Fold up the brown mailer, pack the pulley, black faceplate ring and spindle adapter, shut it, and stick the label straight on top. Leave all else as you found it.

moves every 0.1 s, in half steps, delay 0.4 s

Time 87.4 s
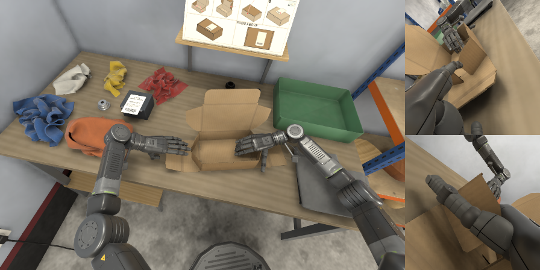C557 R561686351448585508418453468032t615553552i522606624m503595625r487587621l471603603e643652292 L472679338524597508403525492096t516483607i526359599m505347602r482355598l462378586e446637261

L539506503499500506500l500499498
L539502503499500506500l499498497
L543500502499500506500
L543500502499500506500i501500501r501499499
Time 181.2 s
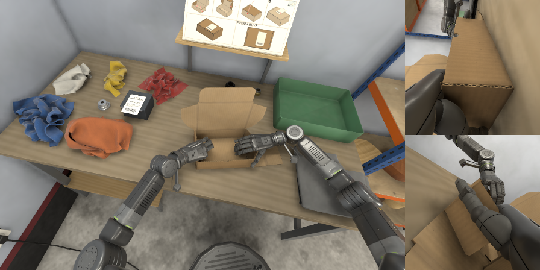C557 R559685350447585506417451473000t589588561i520590626m503590625r487587621l468602604e643654292 L508676349512567573403525493032t515488625i520462611m504419625r488418621l473416609e443652246

Rt508493497i501502499
Rt511490495i501503499
Rt511489495
Rt510487499i501500499
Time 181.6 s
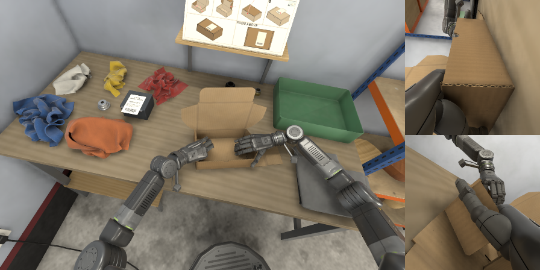C557 R559685350447585507417451473000t589588561i521590626m503590625r487587621l468602604e643654292 L509676349513565575404526494032t515488625i520462611m504419625r488418621l473416609e443652246

Rt510486500i500497500
Rt509486499i499495501
Rt508485499i499497501
Rt507486497i498497501
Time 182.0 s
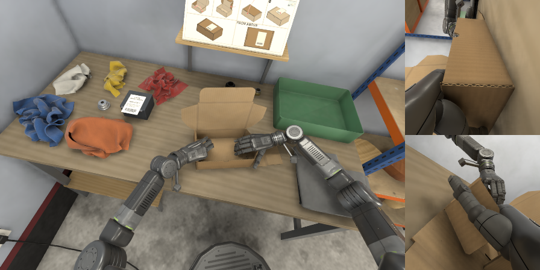C557 R559686351448585507417451473000t600579556i522593625m503591625r487587621l468602604e643653292 L509676350513565575404526494032t515488625i520462611m504419625r488418621l473416609e443652246

Rt507486496
Rt506486494
Rt506486494i500496501
Rt505486494i501495501
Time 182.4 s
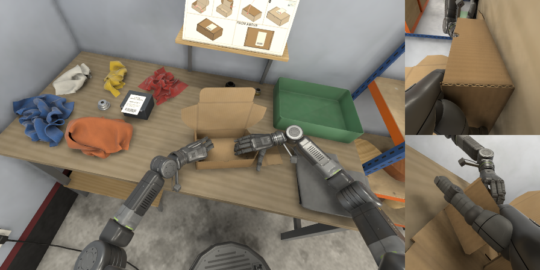C557 R559686351447585507417451473013t609564556i521592625m503590625r487587621l468602604e642654292 L509676350513565575404526494032t515488625i520462611m504419625r488418621l473416609e443652246

Rt505486493
R498496498t504486493i502495500e507494503
R500476498
R498454498
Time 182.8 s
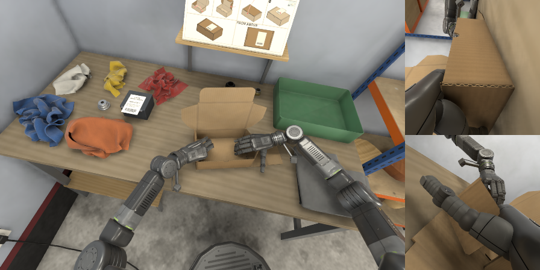C557 R559686350447585507417451473030t617547551i520592625m503590625r487587621l468602604e642654292 L509676350513565575404526494032t515488625i520462611m504419625r488418621l473416609e443652246

R496440499502502500500t501493497
R486440502500508500500t501486495
R471444509500518500500t501485495 Lt500499500i499504497
R460454517500522500500t500485495 Li500504496
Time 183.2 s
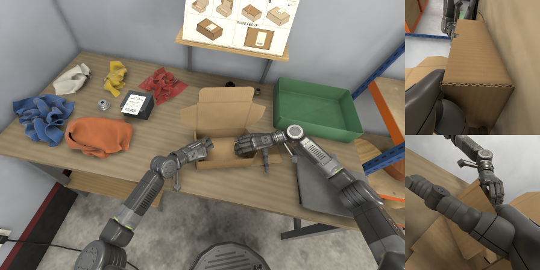C557 R559683350448585507417451473044t623530543i522588626m503590625r487587621l468602604e644652292 L508676350513565575404526494032t515488625i520463610m504419625r488418621l473416609e443652246

R461466523500522500500t499488495
R472482527500516500500t499490496e486486513 Lt500498500
R483492528t499492496
R493496528t499494495
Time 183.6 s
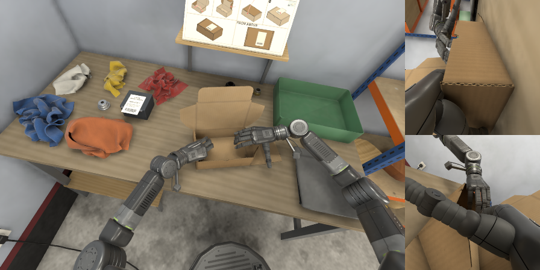C557 R555672352449585511415451480058t624516538i522587626m503590625r487587621l468602604e645649293 L508676350512565575404526494032t515489625i519464610m504419625r488418621l473416609e443652246

R497500527t499496497
R498498523t499497499
Rt500499499
R498498502500502500500t500500498l498502499
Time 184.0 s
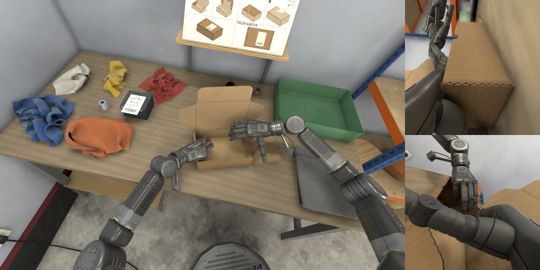C557 R550668358450585516413451487070t623505533i522587626m503590625r487587621l468602604e643646296 L508676350512565575404526494033t515489625i520464609m504419625r488418621l473416609e443652246

Rl499502499
R502500498t500499501
Rt500500501
R501500494
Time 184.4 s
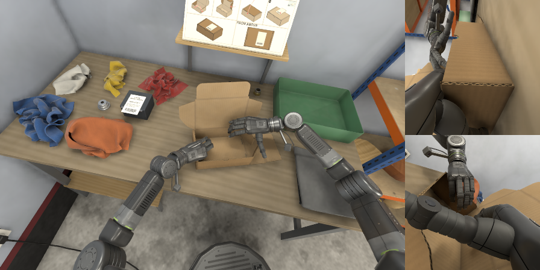C557 R550668361450585516414451487073t622501531i522587626m503590625r487587621l468602604e639645298 L508676350512565575404526494033t515489625i520464609m504419625r488418621l473416609e443652246

R500498490t500499500
R500498488 L501518496
R501498492 L501522496
R501500494 L503526495
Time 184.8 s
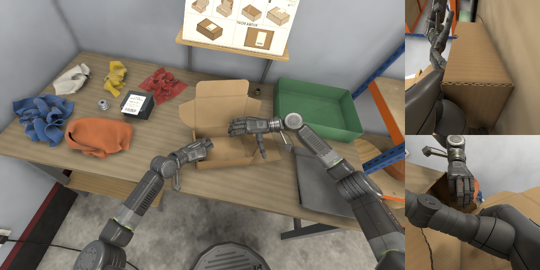C557 R550668361450585516413451488072t622502531i522587626m503590625r487587621l468604603e639645298 L508676350512565575404526494033t515489625i520464609m504419625r488418621l473416609e443652246

L503530495
L503532495
L503534495
L503536495
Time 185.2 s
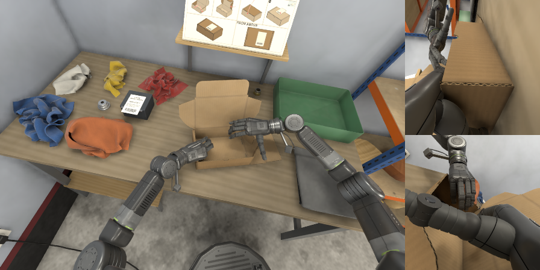C557 R550668359450585516413451488071t623503532i522587626m503590625r487587621l468604602e641646297 L508676350512565575404526493033t515489625i520464609m504419625r488418621l473416609e443652245

L503538495
hold
hold
hold
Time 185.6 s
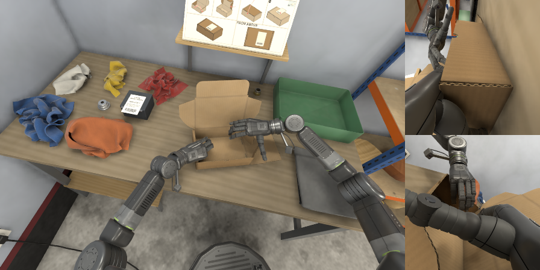C557 R550668359450585516413451488071t623503532i522587626m503590625r487587621l468604602e641646297 L508676350512566575404526493033t514489625i520465608m504419625r488418621l473416609e444652246

R498498498 L502528498506502499500t501498500i500502498
R499496494 L500520498t500499500i500501499e501508492
R501496492 L500512498506500499500t500501500i500499500e499504494
R502494489 L500504498504500499500t500502500m500498500r500498500l500498500
R500494488 L500498498t500503500i500498500m500497500r500497500l500497500
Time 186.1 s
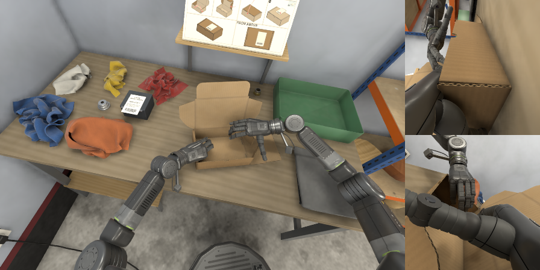C557 R550668359450585516413451488071t623503532i522587626m503590625r487587621l468604602e641646297 L508677350512566574404525493033t514489625i520465608m504419625r488418621l473416609e444652246

R502492487 L498488500t500503500i500498501m500496500r500496500l500499500
R513484494497500496500 L500468498502500500500t501504500i501486508m500495500r500496500l500496500
R526474499495502493500 L499444496498500500500t501500500i502469514m500498500r500498500l500499500
R535468502494502491500 L501430496489500504500t501497500i501468513m500501500r500501500
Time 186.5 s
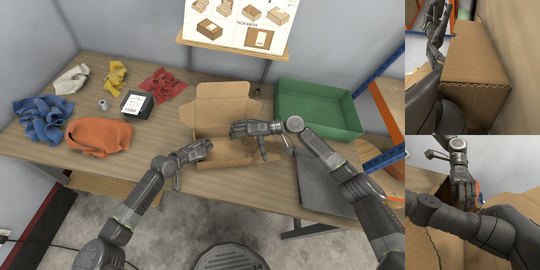C557 R550668358450585516413451488071t623503532i522587626m503590625r487587621l468604602e642646296 L508677350511567573404525492034t513490625i520463609m504419625r488418621l473416609e443651246

R535470502494502491500 L502428498477502508500t501496500i500475507m500503500r500503500l499500500
R535470504494502491500 L504432499468502512500i499484503m500503500r500504500l500502500
R533470504494502491500e514466508 L504440501464500513500i500490502m500502500l500501500
R535470504494502491500 L510450500461500511500i500493501r500501500l500503500
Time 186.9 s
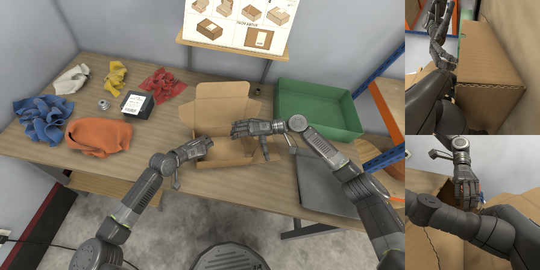C557 R552666357451586515413453489071t623503532i522587626m503590625r487587621l468604602e645644296 L507673350511567574404525492044t514493625i521455614m504414625r488414621l473412609e441649247

R537470502494502491500 L516458499461500511500
R536474500494500491500 L526466499461502511500
R538474499494500489500 L531476503461502511500
R540478497494502489500 L538490505461502511500
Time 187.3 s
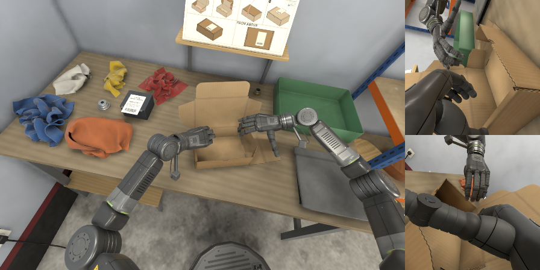C557 R560659358458590512409459492071t623503532i522587626m503590625r487587621l468604602e648638297 L508659349507580559402516489056t515489625i521421625m504417625r488417621l473414609e442638255

R540478497496502491500 L540508505463500511500
R542482495496500491500 L533542504469500508500
R541482493498500490500 L521576504476500504500e541514527
R541486491498500488500 L507600505486500502500e526532510
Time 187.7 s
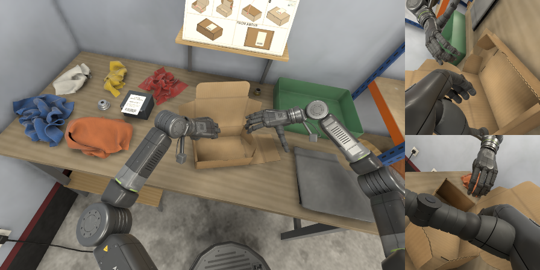C557 R567654358464593509407465494071t623503532i522587626m503590625r487587621l468604602e651633297 L512652349501593536401506486057t515489625i521418625m504417625r488417621l472415609e450629268

R539490491498500488500 L497598505
R541490491498500490500 L494576501
R541490491498500490500 L496552499
R541490489498498490500 L500536498
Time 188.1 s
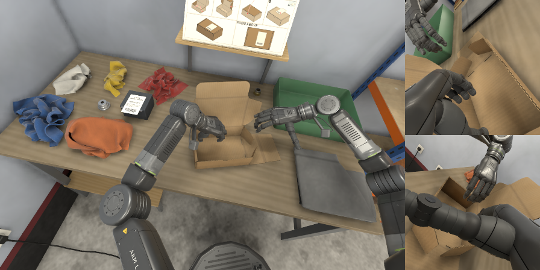C557 R576651358471595507404471496071t623503532i522587626m503590625r487587621l468604602e655629296 L518660349496599514401497487057t515489625i521418625m504417625r488417621l472415609e460628276

R539490489498498490500 L500534498
R525494493 L498522498
R510496498499500496500
R500500500 Li500498501
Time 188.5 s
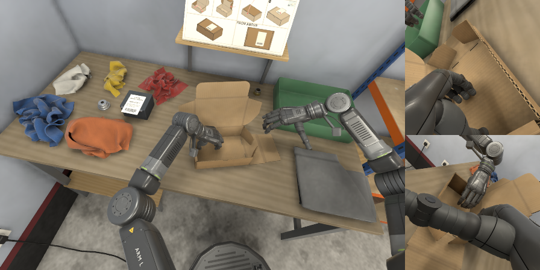C557 R585649356477597506403478496071t623503532i522587626m503590625r487587621l468604602e658627295 L517676350495599512401496486057t515489625i521418625m504417625r488417621l472415609e462634276

hold
L496514499499500504500i500497501
hold
hold
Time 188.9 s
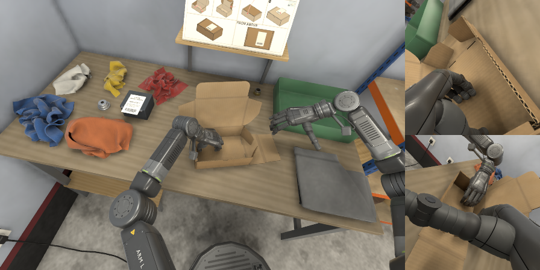C557 R590648355482598505402482496071t623503532i522587626m503590625r487587621l468604602e660625294 L518679350496599513401498487056t515489625i521419625m504417625r488417621l472415609e462636275

R498496498
Li499497501
Li499496501
hold
L498516498
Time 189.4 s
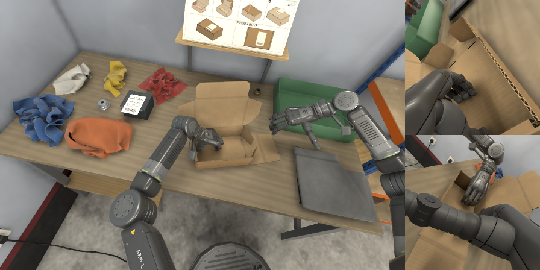C557 R590648355482598504402483496071t623503532i522587626m503590625r487587621l468604602e660625294 L518679350497599512401499487056t515489625i521419625m504417625r488417621l472415609e462636275

hold
Rt499496504i500500501m500499500 Li500495500
Rt490487531i498505501m500487497r500493499l500498501
Rt469480559i496512500m501465482r501473490l501480507
Rt441481571i494514498m502459463r502455466l507449498 Li499495500
Rt414493560i494513497m503468454r502462450l511438471
Rt426502534r502481456l508457453 Li499494500
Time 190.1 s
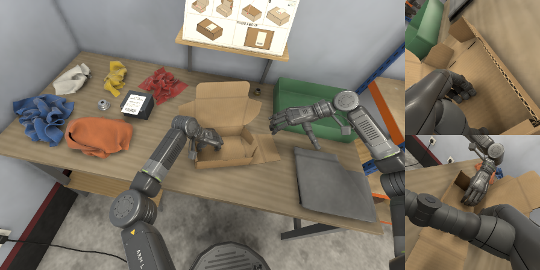C557 R590648355482598504402483496071t622503533i522587626m503590625r487587621l468604602e660625294 L518679350497599512401499487056t515489625i521419626m504417625r488417621l472415609e462636275

Ri499504499l507485460
Rl503502482 Li499494501
Rt489502500m500500499l501501494
R504508499502498500500t493511502i500495502m500500499
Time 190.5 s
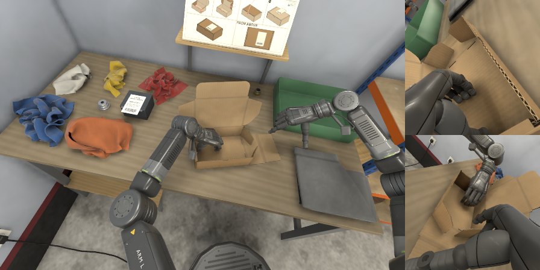C557 R590648355482598504402483496079t567481609i517602625m505547590r489543590l472553601e660625294 L518679350497599512401499487057t515489625i521419625m504417625r488417621l472415609e462636275

R514524501504496499500t495516501i500489502e511502492
R523536502506496497500t499516498i500489502 Li499493500
R527540503506494497500t500512492i500488499
R523540502506492497500t500512485i499489493
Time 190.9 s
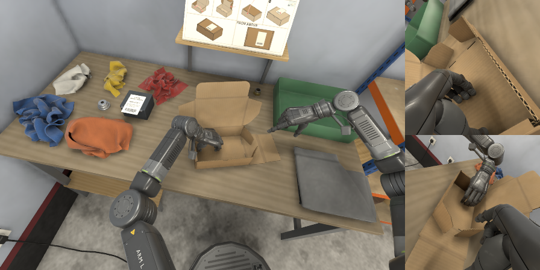C557 R590648355482598505402483496072t520488623i516606624m506543575r490540566l479539561e660625294 L518679350497599512401499487057t515489625i521419625m504417625r488417621l472415609e462636275

R525542502506494497500t500510485i499489488
R518532501506496497500t500505491i501489483 Li500493501
R510516500t500502497i501494494
R502502500502498500500t501509498i501495503m500500498r500500498l500500498
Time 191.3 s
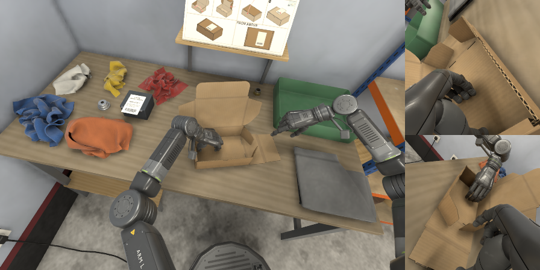C557 R593653355483598507402484493050t515504623i516595626m506543574r490540566l479539560e662626292 L518679350497599512401499487057t515489625i521418625m504417625r488417621l472415609e462636275

Rt500502498i500499497m500501500r500500499l500500499
Rt500504500i500495496m500500499 Li499492500
Rt500497499i499504497m500500501r500500501l500500501
Rt500499500i500503500
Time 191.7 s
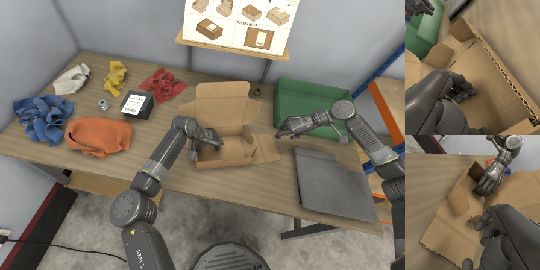C557 R598661356485598510402486488031t516515608i516578610m506543574r490540566l479539560e663629291 L518679350497599512401499487057t515489625i521419626m504417625r488417621l472415609e462636275

Rt500498500i500501498
Rt500499500
hold
Li499492499
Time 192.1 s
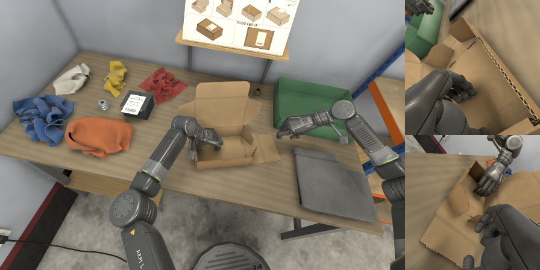C557 R598661356485598510402486488026t516519607i516575610m506544573r490540565l479539559e663629291 L518679350497599512401499487057t515489625i521418626m504417625r488417621l472415609e462636275

hold
hold
Li499492500
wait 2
Ri503495503m500498502r500499504l501500504
Rm499502507r499501507l501501506 Li500492501
